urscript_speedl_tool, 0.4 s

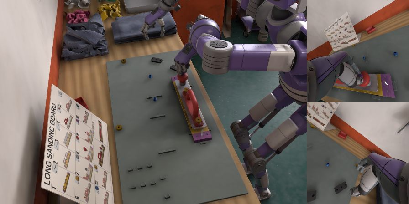R -45 756 1249, 0 100 0, -98 0 -19, 59, tips 15 10 124, 24 84 125, 6 84 125, -10 40 66. L 77 803 1008, 0 100 0, 76 0 65, 3, tips 17 -33 124, 17 -58 126, 6 -45 63, -10 -43 55. Base. Camera 915, -5 70 72, 100 7 0

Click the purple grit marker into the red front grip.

speedl(in_tool([0.000, 0.000, 0.000, 0.00, 0.00, 0.00]), a=5) # right
rq_move(98) # right
set_thumb([0.000, 0.000, 0.000]) # right
set_index([0.000, 0.000, 0.000]) # right
set_middle([0.000, 0.000, 0.000]) # right
set_ring([0.000, 0.000, 0.000]) # right
speedl(in_tool([0.000, -0.001, 0.009, 0.00, 0.00, 0.00]), a=5) # left
rq_move(255) # left
set_thumb([0.004, 0.001, 0.000]) # left
set_index([0.000, 0.000, 0.000]) # left
set_middle([0.000, 0.000, 0.000]) # left
set_ring([0.000, 0.000, 0.000]) # left
set_base([0.000, 0.000, 0.000])
